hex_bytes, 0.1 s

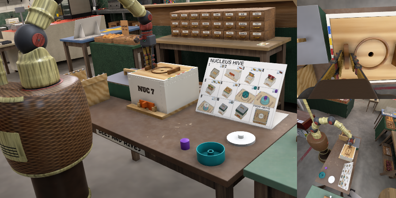R -40 451 1791, 0 100 -1, 68 -1 -73, 24. Base. Camera 676, -4 35 94, 99 12 0

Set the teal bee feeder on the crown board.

8008017C3800800800D23800800800
